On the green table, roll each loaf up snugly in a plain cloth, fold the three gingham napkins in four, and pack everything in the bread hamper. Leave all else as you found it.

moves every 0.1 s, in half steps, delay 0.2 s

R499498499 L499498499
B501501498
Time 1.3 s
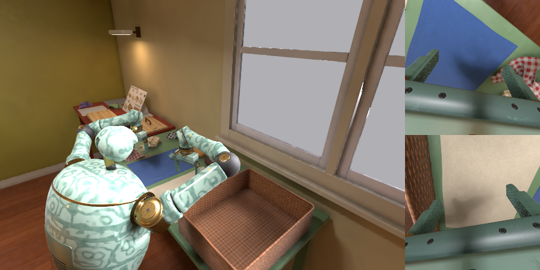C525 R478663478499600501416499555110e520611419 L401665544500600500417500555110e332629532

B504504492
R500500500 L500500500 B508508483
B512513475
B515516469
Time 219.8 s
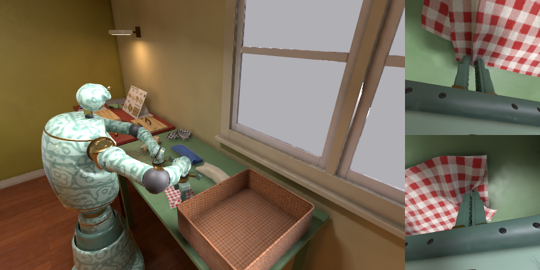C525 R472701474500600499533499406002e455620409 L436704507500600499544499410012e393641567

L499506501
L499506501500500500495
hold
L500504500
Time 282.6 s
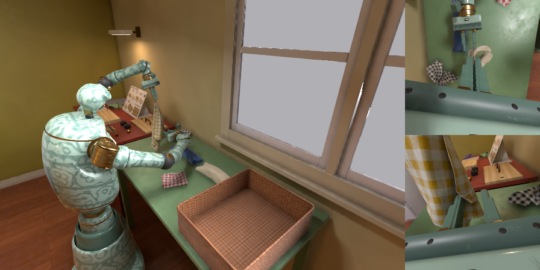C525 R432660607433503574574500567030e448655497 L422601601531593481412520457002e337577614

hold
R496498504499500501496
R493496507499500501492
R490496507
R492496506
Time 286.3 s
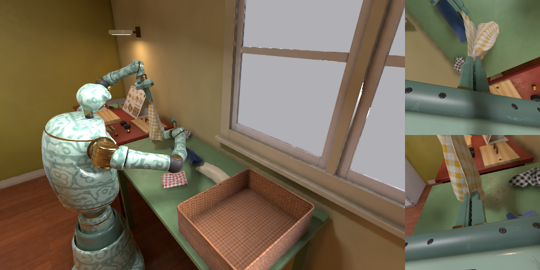C525 R431653590440527575578500562002e463646476 L411602604527596502407526527002e331579617

R497486468491502492500 L483502495520530499500
R497486468490502491500e516456474 L483504495517530502500
R497484468488502489500 L484504494516532504500
R499484466487502488500 L484506494514532505500
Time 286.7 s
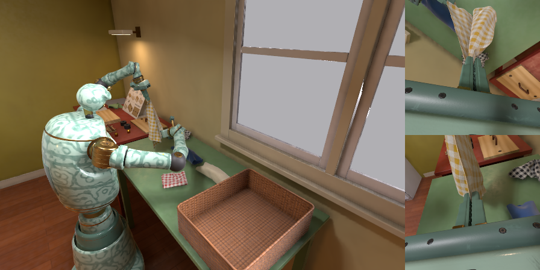C525 R431651583443536574579500561002e466639470 L407603603529595510416521551002e328581619

R499484466485502486500 L483506492513532507500
R497482468485500484500 L483504492512532508500
R496480466485500484500 L484506491512534508500e499514507
R497480465485500484500 L483508489513534507500
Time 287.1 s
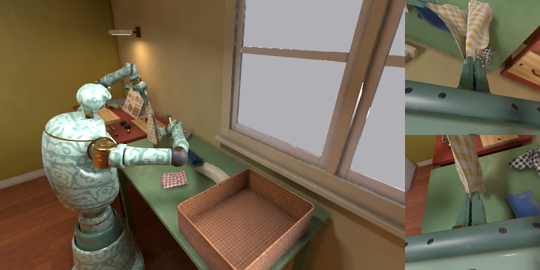C525 R431647576448548571580498560002e469628465 L404604602529595513431511571002e327583620

R496480463484500485500 L483508489513534507500
R494478465484502485500 L480508490513534507500
R496480466485502484500 L480508490513532507500
R494480468485500484500 L481510488512532508500
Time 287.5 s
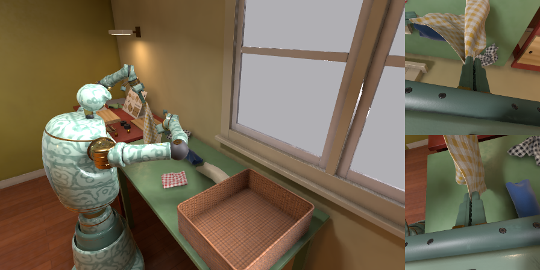C525 R430643568455561565580495560002e470618462 L400606600528595515451500587002e326585621

R493480466484500485500 L481510488512534508500
R493480469484502485500 L483510489513534507500
R492478471487500485500 L483510489513532507500
R492480471487500485500 L482510487512532508500
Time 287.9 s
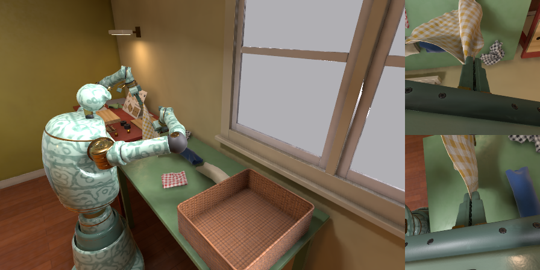C525 R429639561463573558580493560002e469608460 L396608598527595517474490596002e324587622

R492482471485502484500 L482512487512534508500
R492480473485502484500 L482512487510534507500
R490480475485502484500 L484512488510532507500
R489482476484502482500 L484512488509534508500
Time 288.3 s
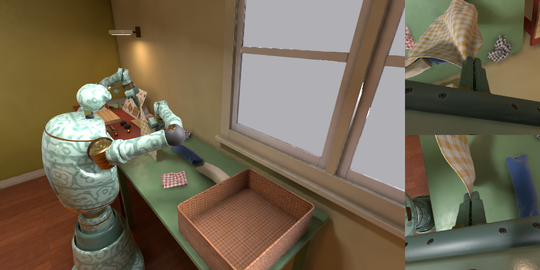C525 R427635554473582550580490560002e467598460 L393611595527594520500480598002e323589623

R489482476484504479500 L482514487507534510500e492506503
R489482476485504481500 L482514487507534510500e490502502
R489482476485504481500 L482514487507534510500e492500500
R489482476485504481500 L484516488506534508500e492508503
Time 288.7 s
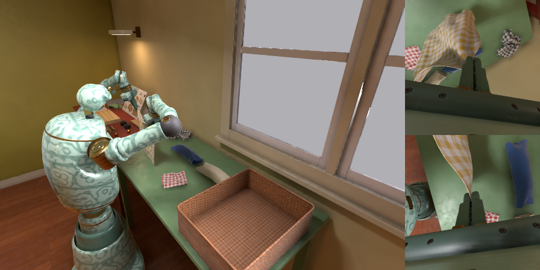C525 R425631549485591540579486560002e463589462 L389614593526595519526474593002e322591624

R488482478485504481500 L484518488506534508500e490510505
R488482481485504481500 L484518488507534510500e497508503
R488482481485504481500 L484518485507534510500e496508504
R488484481485504481500 L484518485507534510500e494506503
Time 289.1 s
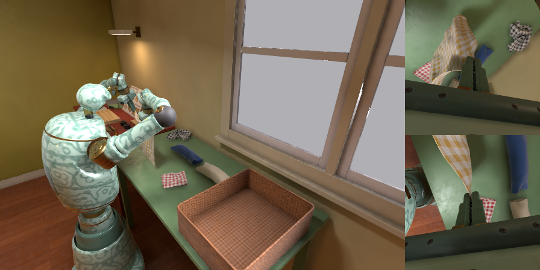C525 R423628544500595530579482559002e458579465 L386618590525595518550472582002e320592625

R486484482485504481500 L484518488506532508500e494508503
R488488486488504484500 L487514491505526507500
R493490490493502490500 L490510493503518506500
R497496494496502496500 L496504496502510504500
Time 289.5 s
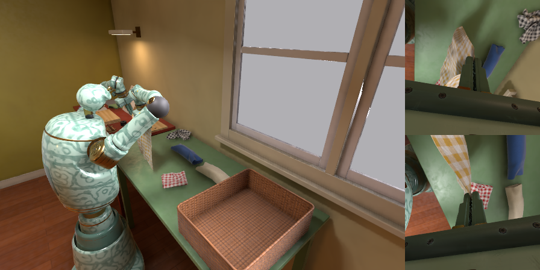C525 R420624540514597519577477559002e450570469 L382622588523596517571472565002e320594625

hold
L501500499500500500500
R499498499
L499498499
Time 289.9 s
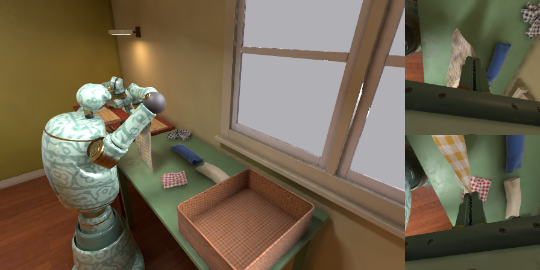C525 R419624539519597514577476559002e447567470 L381623587522596516577473558002e320594625

R499498499501500499500
hold
hold
R500500500
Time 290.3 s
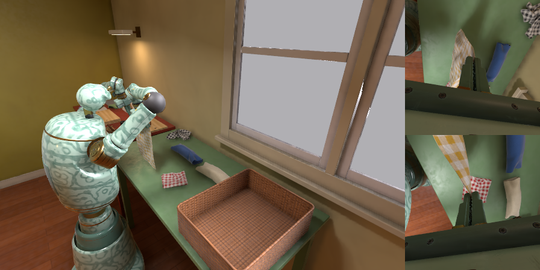C525 R419623539520597515577476559002e447567470 L381623587522596516577473558002e320594625

hold
hold
hold
hold
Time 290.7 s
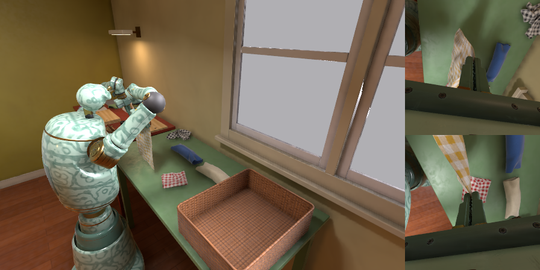C525 R419623539520597515577475559002e447567470 L381623587522596516577473558002e320594625

hold
hold
hold
hold
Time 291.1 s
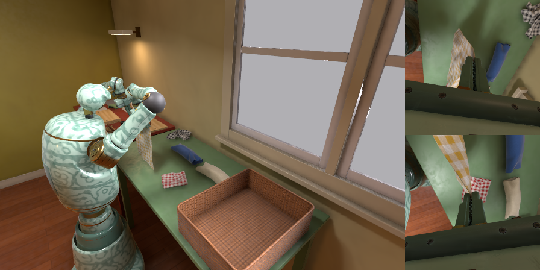C525 R419623539520597515577475559002e447567470 L381623587522596516577473558002e320594625

hold
hold
R503516500 L500516503
R507534501503500497500 L503536506
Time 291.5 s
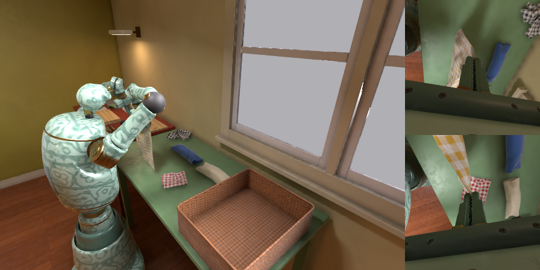C525 R419623539520597515577475559002e447567470 L381623587522596516577473558002e320594625

R516548506 L510550512
R522554512503500497500 L518554519
R531550520501500499500 L528550526
R535542527499498501500 L535542530500500503500
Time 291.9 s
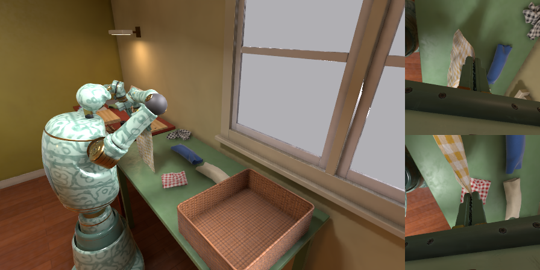C525 R421630540521597516577474558002e449569472 L382630588522596516577473558002e320599627

R540540531497500503500 L540540531499500504500
R542540531497500503500 L542540531497500503500
R542540531499500504500 L541540529497500503500
R539542528499500504500 L540542531497500503500
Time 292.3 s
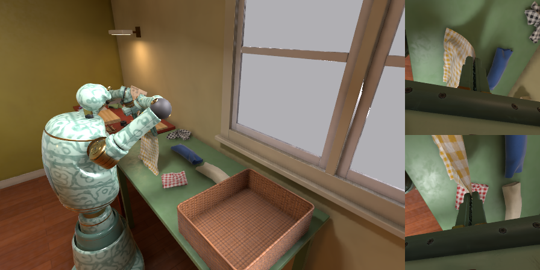C525 R428640545520597515577475559002e453576476 L389640594520597515577475558002e323607629

R538544527497500503500 L538542530497500503500
R537544528497500503500 L537542528497500503500
R537544528497500503500 L537544528497500503500e527542497
R537544528497500503500 L538544530497500506500
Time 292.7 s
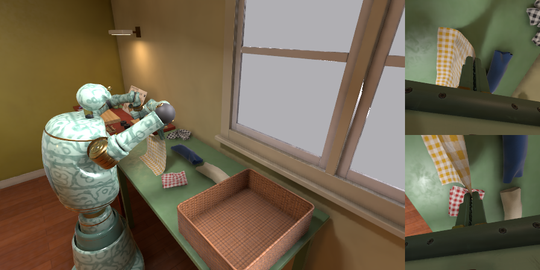C525 R437650552517598513578479559002e456583480 L398650601517598513578479559002e328615629

R538542527497500503500 L538542530
R538542527499500504500 L537542528497500503500
R537544528499500504500 L537542528497500503500
R537544528497500503500 L538544530497500503500
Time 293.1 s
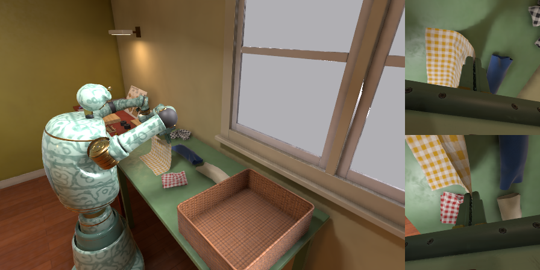C525 R446659559514599510578483560002e457590485 L407659607513599510578483560002e334623628

R539544528497500503500 L538544530497500503500
R537542528497500503500 L537542528497500503500
R526532522 L529532521
R518522513500500500500 L519520512499502501500
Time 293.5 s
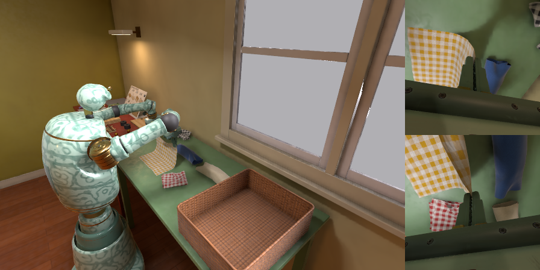C525 R454669565510599507579488560002e458598491 L415669614510599508579487560002e340630626

R509508505 L509508505
L503500500500500500500
L500498500
hold
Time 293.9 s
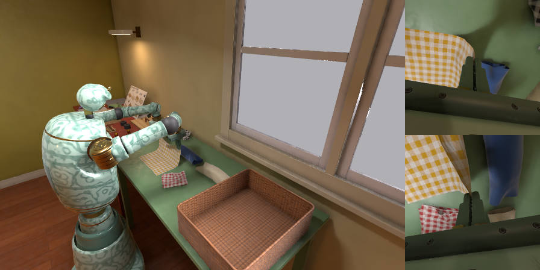C525 R459675568509599507579489560002e457603495 L420675617508599506579490560002e344633625

hold
L499498499
hold
R499500499
R490500491501500499500 L491498492501500499500
R479500481503500497500 L482500481504500496500
R469498472505500494500 L470500470507500493500
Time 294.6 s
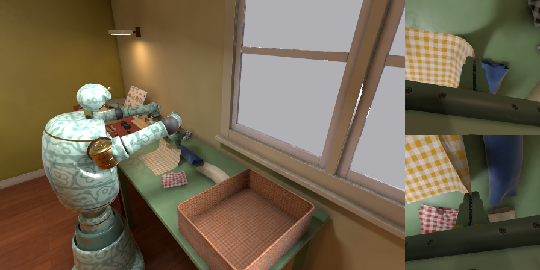C525 R459675568509599507579489560002e457603495 L420675617509599506579489560002e344633625

R462500465507500493500 L465500465507500490500
R460502461508500491500e507476471 L463504463507500490500
R460504461508500491500e505478477 L464506462508500491500e466512504
R460508463508500488500e505486480 L464510462508500491500
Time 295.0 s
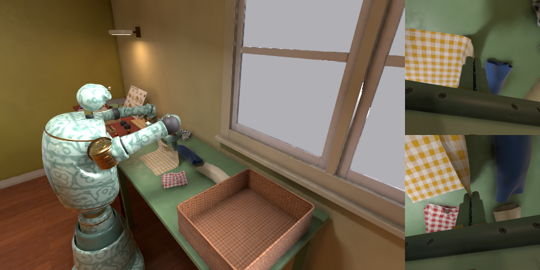C525 R453675563513599510578483560002e459600489 L414675612514598511578482560002e338634626

R462516465508500488500 L465516465507500490500
R465520465507500490500 L466522466507502490500
R466522466508500491500 L467524467508502491500
R466526466508500491500 L469528466508500491500
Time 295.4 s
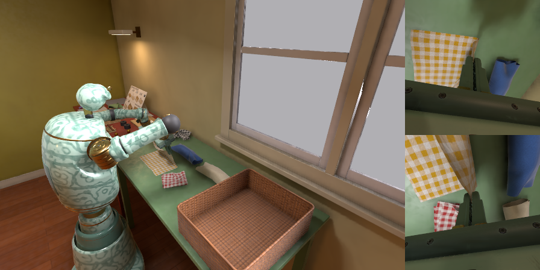C525 R444677555522596517576473558002e460597485 L407677604522596517576472559002e330637627

R467530467507500490500 L470530467508500491500
R469534469507500490500 L473534470508500491500
R470536470507500490500 L475536471507500490500
R473538473507500493500 L476540473505500491500
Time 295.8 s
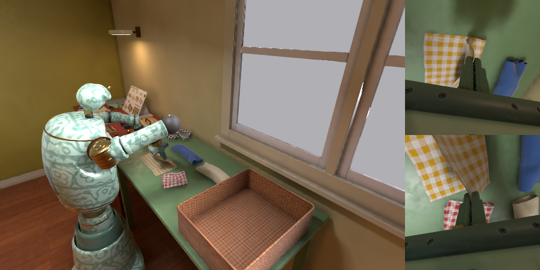C525 R437683548528593522574464557002e461598485 L400683597529593522574464556002e325641627

R475540474507500493500 L478542474507500493500
R478544474504500493500 L479544475507500493500
R481546477504500493500 L481544477505502494500
R484536482504500496500 L485538484504502496500
